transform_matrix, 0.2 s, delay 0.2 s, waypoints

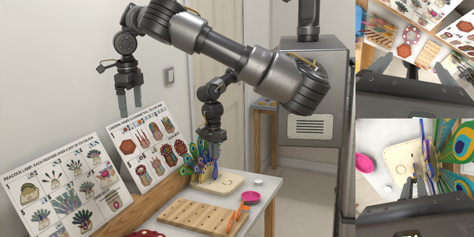R 419 -374 891, 0 0 -100, 93 -36 0, 12. L 584 113 1245, 0 0 -100, 0 -100 0, 110. Base. Camera 100 1225 1571, 27 -92 -29, -96 -27 -6
right matrix: 0.355 0.935 0.001 0.419 0.935 -0.355 0.001 -0.374 0.001 0.001 -1.000 0.891; gripper: 0.012
left matrix: 1.000 0.000 -0.001 0.584 0.000 -1.000 0.000 0.113 -0.001 0.000 -1.000 1.245; gripper: 0.110
base: 0.000 0.000 0.000

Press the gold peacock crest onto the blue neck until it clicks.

right matrix: 0.355 0.935 0.001 0.419 0.935 -0.355 0.001 -0.374 0.001 0.001 -1.000 0.889; gripper: 0.027
left matrix: 1.000 0.000 0.000 0.584 0.000 -1.000 0.000 0.113 0.000 0.000 -1.000 1.245
